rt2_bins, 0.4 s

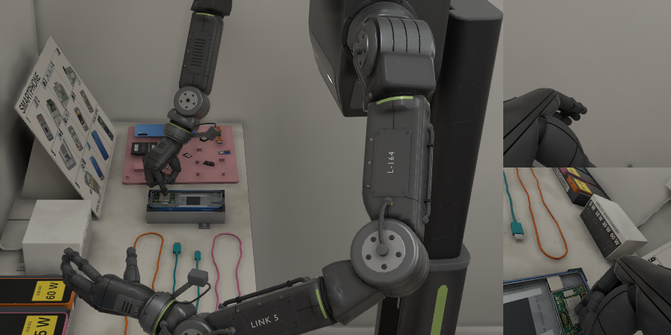R 396 -255 47, -5 7 -100, 85 53 0, 0, tips 18 37 68, 15 38 104, 5 36 63, -9 34 56, -19 32 50. L 510 270 249, 30 -94 17, -91 -34 -23, 81, tips 13 10 103, 18 -89 104, 3 -89 105, -11 -90 102, -24 -88 86. Base. Camera 450 1328 971, -13 -87 -48, -99 14 3

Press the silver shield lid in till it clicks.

0 129 129 132 128 127 129 255 128 128 128 127 129 128 128 128 128 128 128 128 128 128 128 128 128 128 128 128 128 0 128 128 128 128 128 128 128 128 128 128 128 128 128 128 128 128 128 128
